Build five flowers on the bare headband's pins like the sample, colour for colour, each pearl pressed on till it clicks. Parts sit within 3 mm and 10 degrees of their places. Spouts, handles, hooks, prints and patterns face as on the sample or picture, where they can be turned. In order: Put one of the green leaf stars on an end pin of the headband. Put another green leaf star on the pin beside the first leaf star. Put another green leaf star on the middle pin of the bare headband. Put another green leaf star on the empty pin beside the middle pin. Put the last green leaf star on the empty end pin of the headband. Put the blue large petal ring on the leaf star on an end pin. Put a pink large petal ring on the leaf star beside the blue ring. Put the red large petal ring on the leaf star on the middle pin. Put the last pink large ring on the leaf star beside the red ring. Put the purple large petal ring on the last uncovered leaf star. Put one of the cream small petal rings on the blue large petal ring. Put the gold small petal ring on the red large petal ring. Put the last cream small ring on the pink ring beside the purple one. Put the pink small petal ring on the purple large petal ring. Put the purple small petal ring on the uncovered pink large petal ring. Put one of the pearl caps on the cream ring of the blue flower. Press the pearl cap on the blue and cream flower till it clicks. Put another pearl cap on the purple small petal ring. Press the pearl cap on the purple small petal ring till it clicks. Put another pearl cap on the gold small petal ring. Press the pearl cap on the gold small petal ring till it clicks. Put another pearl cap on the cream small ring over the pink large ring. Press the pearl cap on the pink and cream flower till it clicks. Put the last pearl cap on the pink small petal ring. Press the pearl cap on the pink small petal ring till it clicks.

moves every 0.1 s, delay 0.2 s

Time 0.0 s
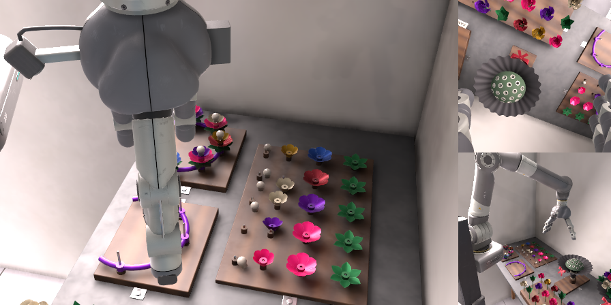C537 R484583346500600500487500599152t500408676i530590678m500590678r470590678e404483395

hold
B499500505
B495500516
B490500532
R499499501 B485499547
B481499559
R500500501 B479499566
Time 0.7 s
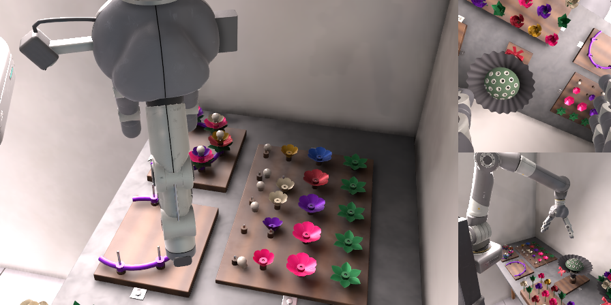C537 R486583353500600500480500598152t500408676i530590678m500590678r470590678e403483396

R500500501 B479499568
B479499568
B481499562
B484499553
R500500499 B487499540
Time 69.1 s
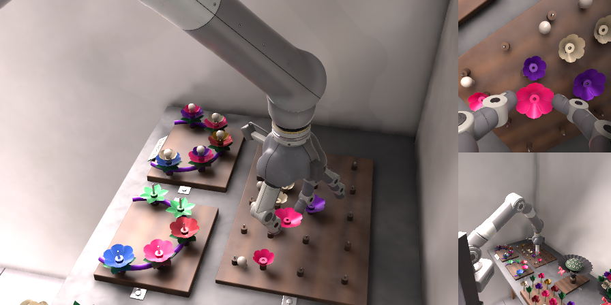C537 R524672429504600503576496565043t500466676i530608670m500532678r470607670e448540408

R449492513500515500500r500494502
R450493512500515501500i500498501r500495502
R450494513500514501500i500494503
R452494512500512501500
R462494510500509501500
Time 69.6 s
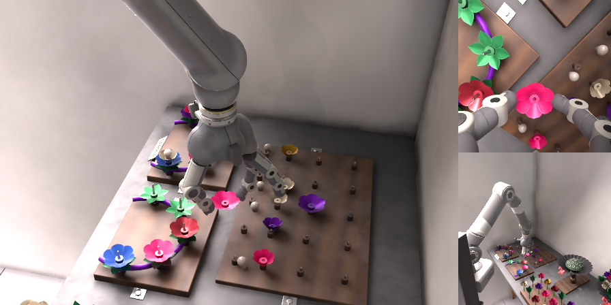C537 R497668437505600502591495542043t500466676i530607670m500532678r470595676e433524414

R473496507500505501500i500495503
R486499503500502501500
hold
hold
hold
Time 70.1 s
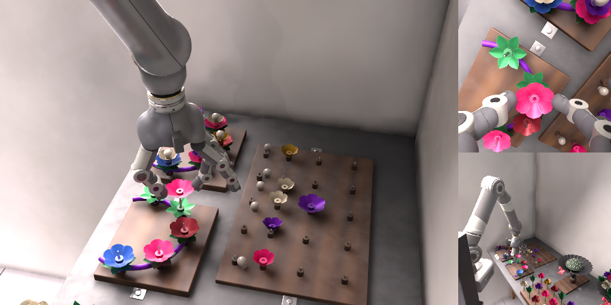C537 R478666441505600501596495528043t500466676i530599675m500532678r470595676e422516420

R500503501
R500506501
R501507501
R501507500
R500511500
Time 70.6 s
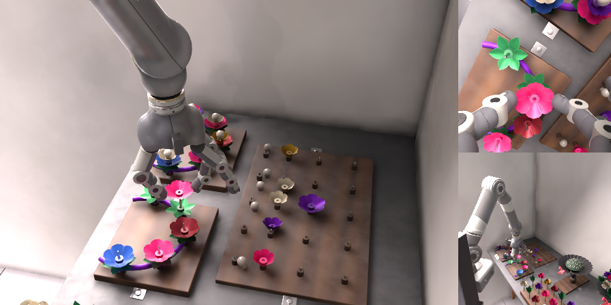C537 R478668442504600501596496528043t500466676i530598676m500532678r470595676e423517420

R499515500
R500511500
hold
hold
hold
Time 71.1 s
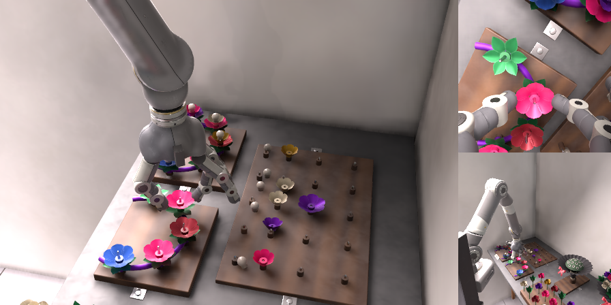C537 R478673442504600501596496528043t500466676i530598676m500532678r470595676e428520421

R500502500t500504499i500500499m500493498
R500503500t500501500i500500499m500497500
R500502500t500499500i500501500m500501500
Rt500498500i500501500m500502500
R500500500t500497500m500503500
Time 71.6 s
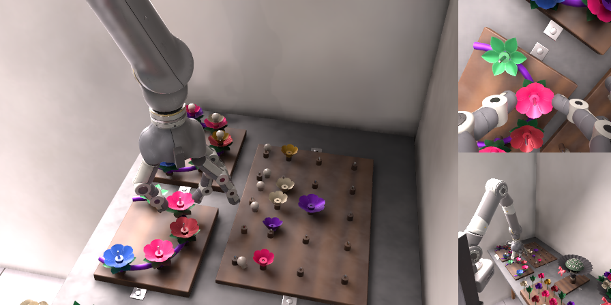C537 R478674442504600501596496528044t500465676i530597675m500532678r470595676e428520421

R500499500t500496500m500504500
R500493500t500489500i500513493m500511500r500514493
R502487500i500520488r500520489
R511484501500498500500i500518488r500520488
R522486501500496501500i500511492r500515489
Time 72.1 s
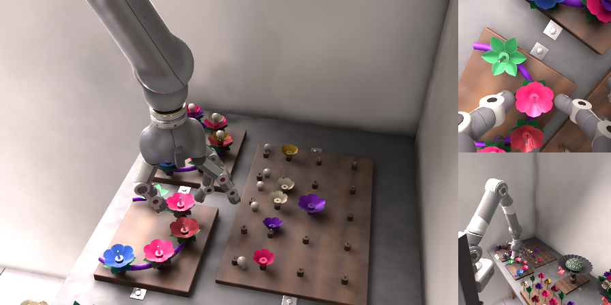C537 R479673442504600501596496528055t500460676i530601674m500538678r470598675e427520421

R535494502500492501500i500509493r500510492
R544502503500489500500i500505496r500507494
R548506503500488500500i500505495
R549507503500488500500
R549508503500488499500r500501499
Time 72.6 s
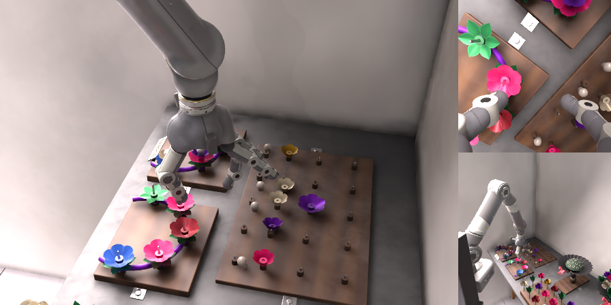C537 R493668442504600501592496539069t500453676i530621660m500545678r470622659e432523418

R549508503501487499500
R549507503501487499500
R548507503500488499500
R546507504500488499500e525534498
R543508504500489499500
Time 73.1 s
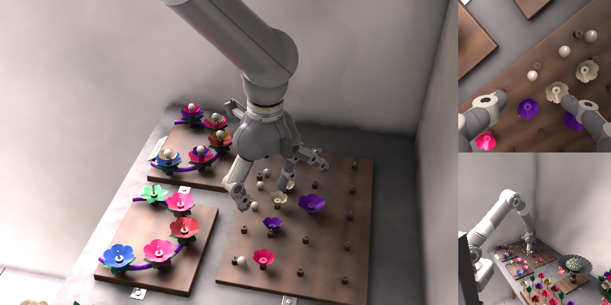C537 R520672444502600503580496560069t500453676i530624657m500545678r470624657e448539416

R533510501500493499500
R521511502500496499500
R510507501
hold
hold
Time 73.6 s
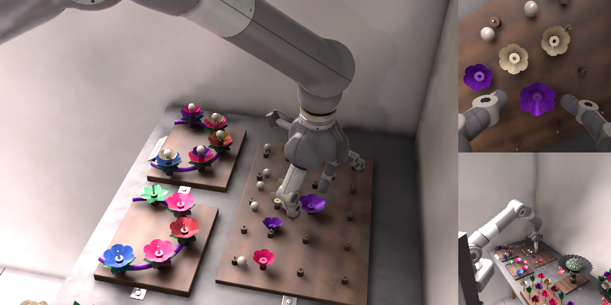C537 R540677445502600503569497572069t500453676i530624657m500545678r470624657e459556416

hold
R499503500t500504500m500496500
R499506500t500512500m500488500
Rt500512500m500488500
Rt500512500m500488500
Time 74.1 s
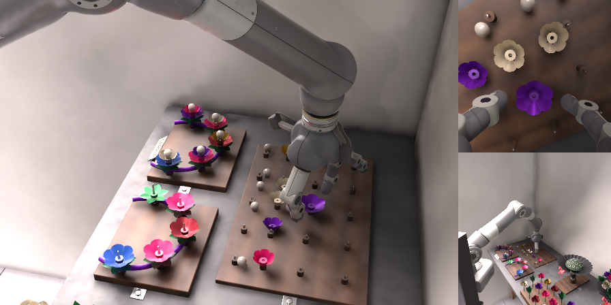C537 R541678445503600503569496572068t500453676i530624657m500545678r470624657e460556416

Rt500503499i500499501m500495499r500499501
R500500500t500501500i500501500r500501500
Rt500503499i500499502m500494498r500499501
R500499500t500507499i500493506m500490498r500495505
R500493500r500490508
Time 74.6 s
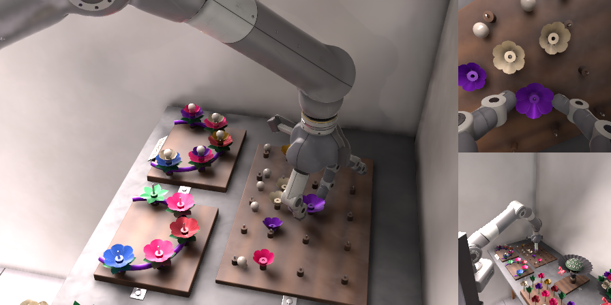C537 R540680445503600503569496572045t500464676i530625657m500533678r470625657e460557416

R498486500500501500500i500490508r500490508
R489481501500502500500i500494504r500492506
R476480502500504500500i500496503r500492505
R463485503500507500500r500493505
R454492503500509500500i500501499r500493505
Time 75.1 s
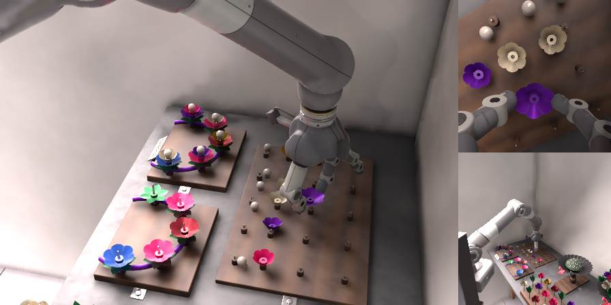C537 R539675445503600503570496571043t500465676i530610669m500532678r470613666e458552416

R451496503500510501500r500494504
R450496504500511501500r500499500
R450496504500510501500i500497502r500503498
R451496504500510501500i500495503r500500499
R451497504500511501500r500497502
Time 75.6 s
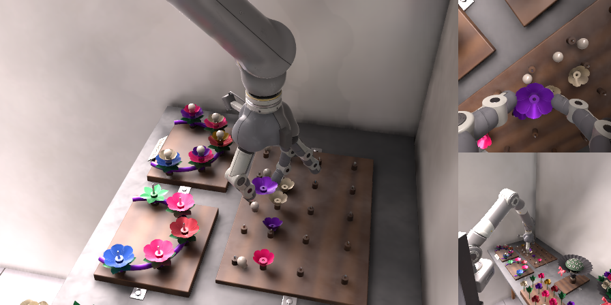C537 R515670447504600503581495558043t500465676i530608670m500532678r470604673e444534417

R450497504500510501500e474479505
R450497504500510501500i500498501r500496502e474480505
R451496503500510501500i500498501r500499500e473481507
R453496503500510501500e473483508
R455497504500509500500i500498501r500498501e474485507
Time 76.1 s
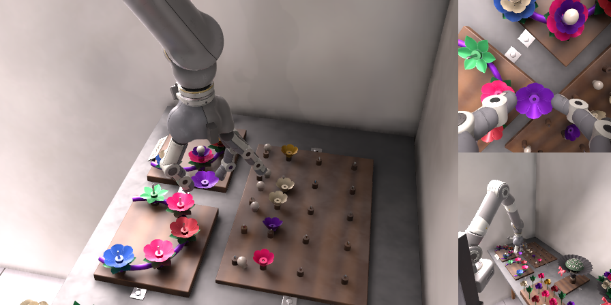C537 R487668450504600502591495541043t500465676i530603673m500532678r470602674e429521421

R464498503500506500500
R474498502500503501500
R487499501
Ri500498501r500498501
hold
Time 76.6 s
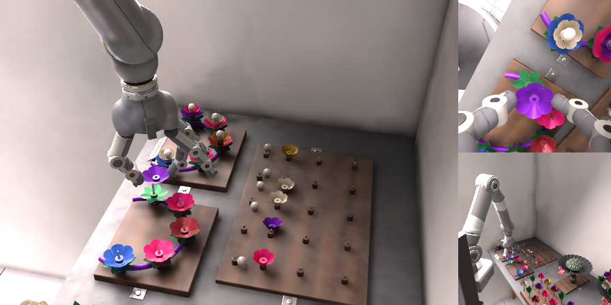C537 R466666451505600501596495528043t500465676i530601674m500532678r470600675e416514425

hold
R500504500
R500508500
R500508500
R500507500
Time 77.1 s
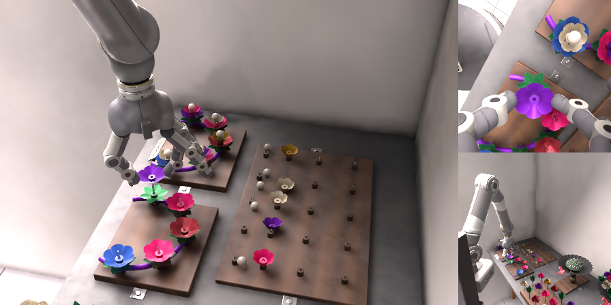C537 R465667451504600502596495528043t500465676i530599675m500532678r470598675e417514425

R500511499
R500515500
R500510500
R500503500
hold
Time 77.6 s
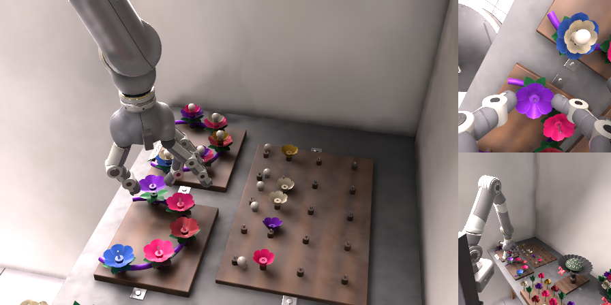C537 R465673451504600502596496528043t500465676i530599675m500532678r470598675e422517426

hold
R500502500t500504499m500493499
R500504500t500501500m500498500
Rt500499500m500501500
Rt500498500m500502500
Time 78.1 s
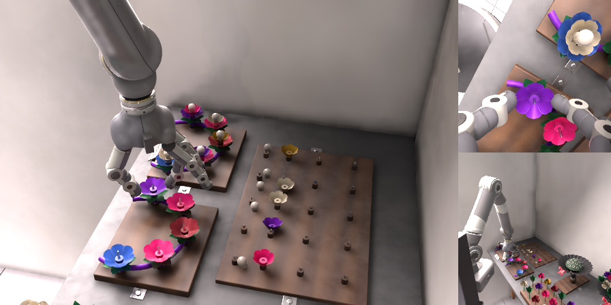C537 R465674451504600502596496528043t500465676i530599675m500532678r470598675e423517427

Rt500496500m500503500
R500498500t500495500m500504500
R500491500i500512492m500504500r500513492
R502484500i500519488r500516490
R514480499499497500500i500519487r500516490
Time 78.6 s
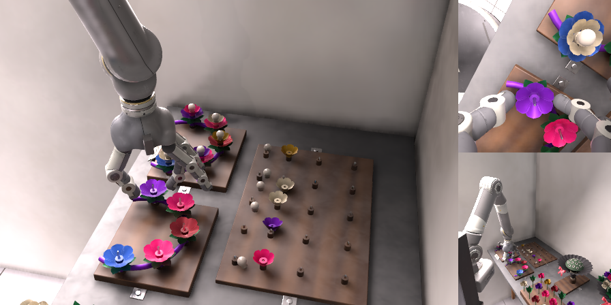C537 R465674451504600502596496528051t500462676i530599675m500536679r470598675e423517427

R529481499499493501500i500513490r500515489
R543491499500489501500r500511491
R552503498500487501500
R555509498500486501500r500504497
R555510498500486500500
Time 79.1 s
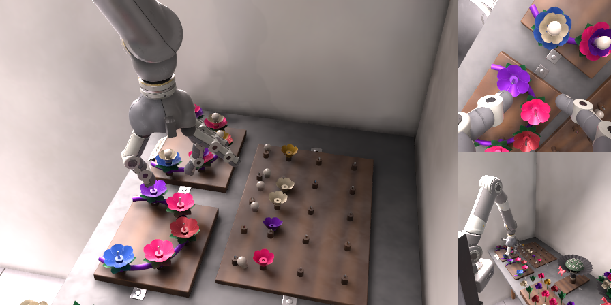C537 R479666451503600501592496540055t500459676i530618663m500538679r470622659e427519422

R554510498499486500500i500505496r500501499
R554511498499486500500
R554511499500486499500i500505496
R551511499500487499500i500504496
R539512499500491499500
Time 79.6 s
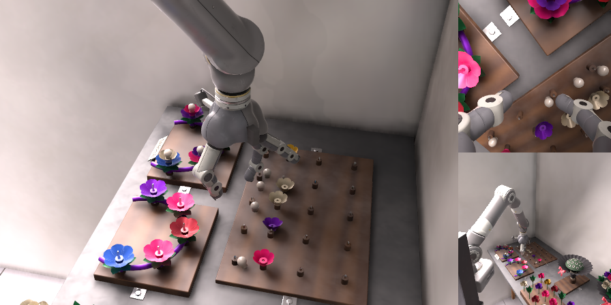C537 R507671450501600501579499561055t500459676i530621661m500538679r470624657e443532419

R525513499500495499500e517523496
R512508499e508512496
Re502503499
hold
hold
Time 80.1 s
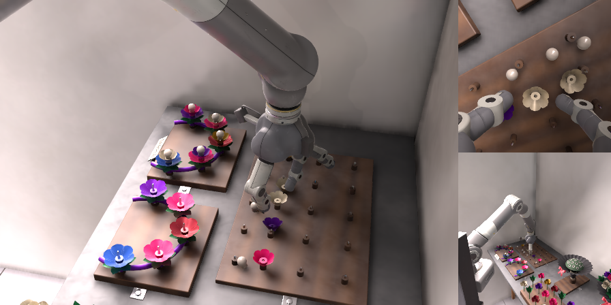C537 R525678449500600501569499572055t500459676i530624657m500538679r470624657e454546417

R500503501t500505500m500495500
R500506501t500512500m500487500
R500505501t500512500m500487500
Rt500505500m500497499
Rt500505499i500498502m500494498r500498502
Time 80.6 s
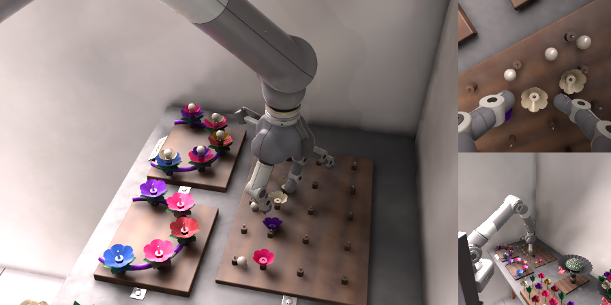C537 R525679449501600501569498572046t500464676i530624657m500533679r470624657e454547417

Rt500504500i500501500m500496500r500501500
Rt500502499i500500501m500497499r500500501
R499499500t500504499i500496503m500493498r500496503
R499492500t500505498i500492507m500491497r500492507
R497485498500499500500t500506499i500492506r500492506
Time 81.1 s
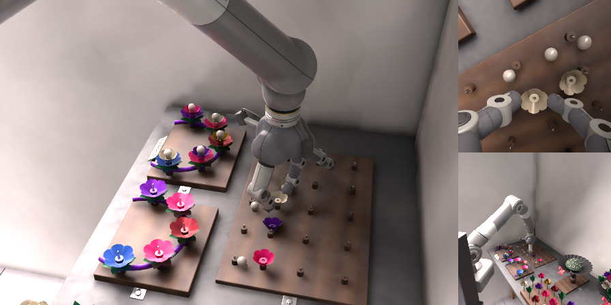C537 R525679449501600501569498572031t500471676i530625657m500526678r470625657e454547417

R487483492500496500500i500492506r500492506
R475486485500493500500i500492506r500492506
R466489480500488500500i500492505r500492505
R462491477500484501500i500492505r500492505
R462493477500482501500i500492505r500492505
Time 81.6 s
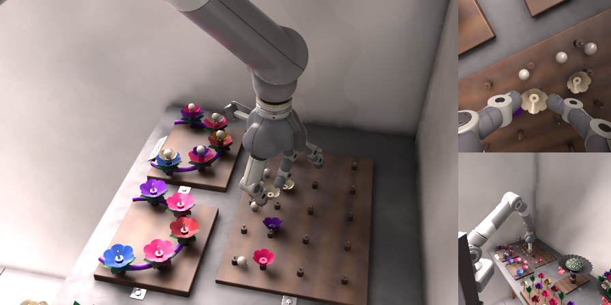C537 R519673446502600501565498576030t500472676i530613666m500525678r470613666e449540415

R462493477500482501500i500492505r500492505
R461493477500482501500i500492504r500492504
R461493477500482501500
R462493477500483501500
R462493478500483501500i500496501r500496501
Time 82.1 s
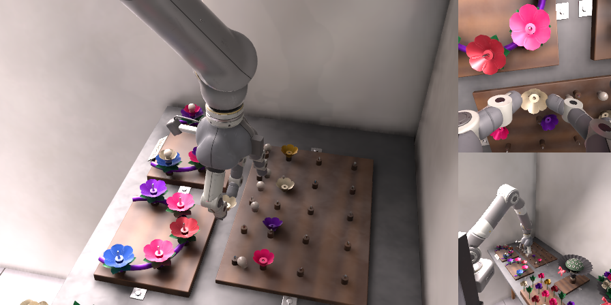C537 R498668434501600502537498593030t500472676i530600674m500525678r470600674e435527405

R461493478500483501500
R461493477500482500500
R462493477500482500500
R462493477500483501500e469487491
R462495477500483501500e470489492
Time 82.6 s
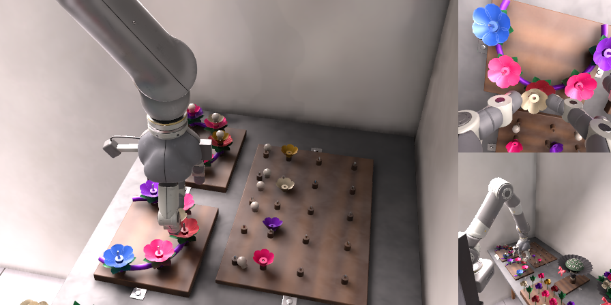C537 R476665421501600502503498600030t500472676i530594676m500525678r470594676e419518399

R463498478500484501500e472490496
R472505484500489501500e485496496
R482511490500494501500e499501495
R492509495e504502496
Re502501499
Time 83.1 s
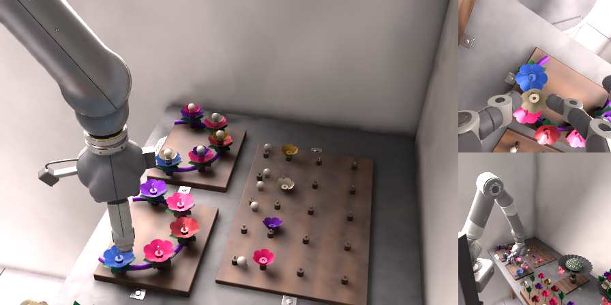C537 R456663410500600502474498597030t500472676i530594676m500525678r470594676e404512396

R500500500
hold
hold
hold
R500503500
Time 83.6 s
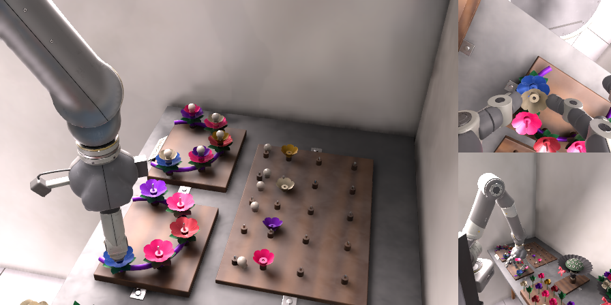C537 R454666409499600502472498596030t500472676i530594676m500525678r470594676e405512395

R500507500
R501508500
R500507500
R500506500
R500505500
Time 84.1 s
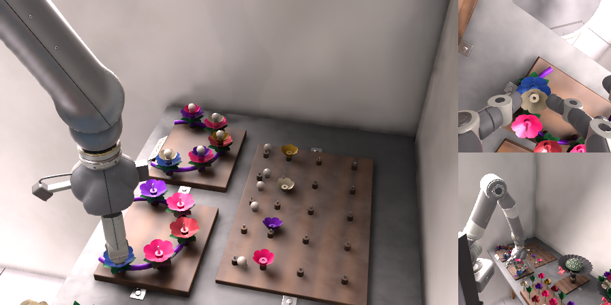C537 R455668409499600502472498596030t500472676i530594676m500525678r470594676e407514394

R500503500
hold
hold
hold
R500502500t500504499m500494499
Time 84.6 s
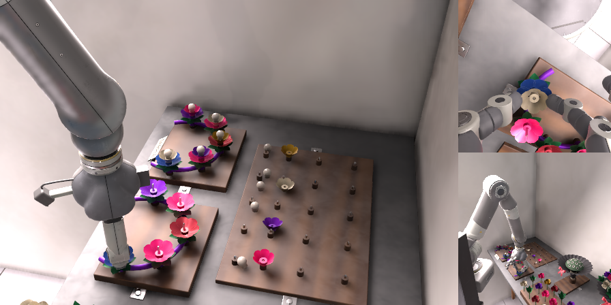C537 R455670409499600502472498596030t500472676i530594676m500525678r470594676e409515393

R500504500t500501500m500498500
Rt500499500m500501500
Rt500498500m500502500
Rt500496500m500503500
R500499500t500495500m500504500
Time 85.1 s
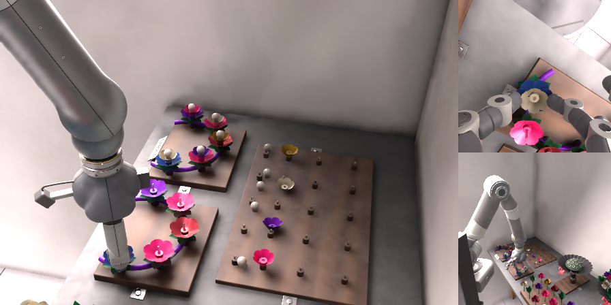C537 R455671409499600502472498596032t500471676i530594676m500527678r470594676e410515393

R500492500t500489500i500514493m500511500r500514493
R502486502t500491500i500517491r500517491
R510486511i500520488r500520488
R521491522i500514490r500514490
R531496530i500511492r500511492
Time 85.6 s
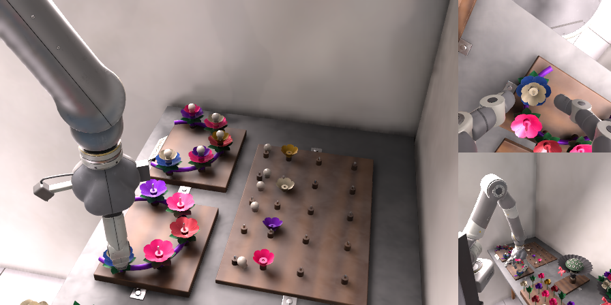C537 R455667410499600502472498596053t500461676i530608669m500537678r470608669e407514394

R536499535i500508494r500508494
R537500537
R537500538i500504497r500504497e530514508
R537500538500500499500e530515509
R537500537e529516511
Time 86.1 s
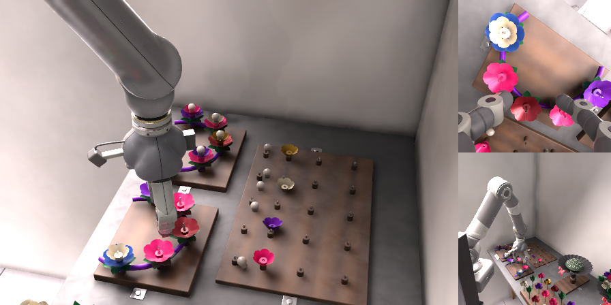C537 R474665427499600502472498596056t500459676i530623658m500538678r470623658e418518398

R537500537e528517513
R537500537e527519515
R537500537e527519517
R537500538e526520518
R537500538e525522519
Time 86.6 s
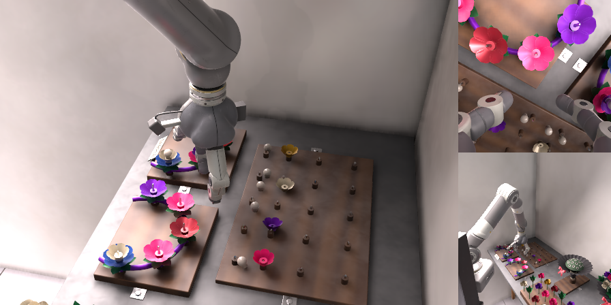C537 R494665447499600502472498596056t500459676i530625657m500538678r470625657e435527404

R537500537
R537499537
R537500538
R537503537
R536507536
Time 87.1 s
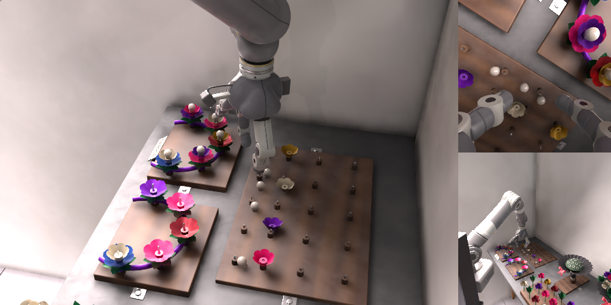C537 R515665468499600502472498596056t500459676i530625657m500538678r470625657e449540416

R533514533
R528521528
R519524518
R509522509
R503513502
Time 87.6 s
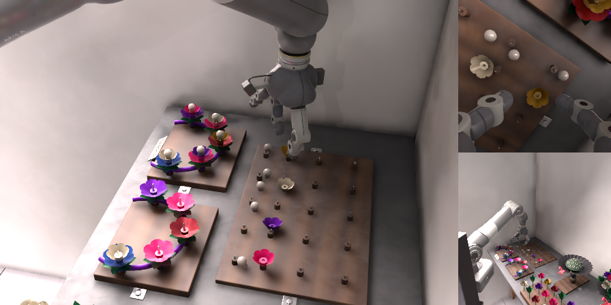C537 R533673486499600502472498596056t500459676i530625657m500538678r470625657e460559431

hold
hold
hold
R500503500t500505500m500496500
R500506500t500513500m500488500
